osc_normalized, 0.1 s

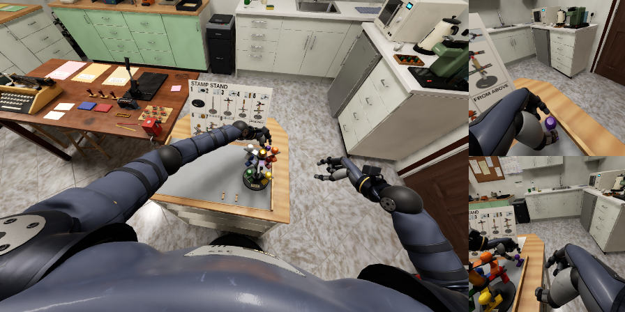R 426 -261 210, 20 64 -74, 95 -30 -1, 26, tips 15 19 124, 15 76 126, 6 44 74, -10 40 66, -21 40 59. L 610 -94 78, -20 -48 -86, -93 36 1, 19, tips 15 -22 124, 15 -70 126, 6 -43 74, -10 -41 66, -21 -39 60. Base. Head 8 57. Camera 119 9 717, 54 8 -84, 14 -99 0

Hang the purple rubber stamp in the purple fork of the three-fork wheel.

[0.000, 0.000, 0.000, 0.000, 0.000, 0.000, 0.46, 0.000, 0.000, 0.000, 0.000, 0.000, 0.000, 0.000, 0.000, 0.000, 0.000, 0.000, 0.000, 0.000, 0.000, 0.000, 0.002, -0.001, -0.005, 0.000, 0.000, 0.000, 0.75, 0.000, -0.008, 0.000, 0.000, 0.013, 0.003, 0.000, 0.000, 0.000, 0.000, 0.000, 0.000, 0.000, 0.000, 0.000, 0.000, 0.000, 0.000, 0.000, 0.000]
